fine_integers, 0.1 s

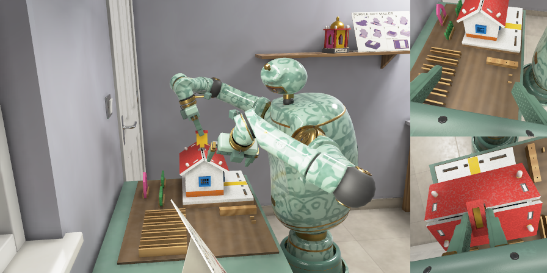R 422 -164 1077, -34 0 -94, 1 100 0, 23. L 365 234 1092, 17 -71 -69, -98 -4 -20, 110. Base. Camera 515 1301 1479, -7 -96 -28, -100 8 -3
42207,-16421,107724,-109,-27957,-50,2269,36521,23423,109236,17752,-18604,9564,10963,0,0,0

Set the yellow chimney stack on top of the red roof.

42259,-16527,106591,-128,-27976,33,2051,36524,23420,109233,17767,-18569,9555,11000,-3,-4,-3
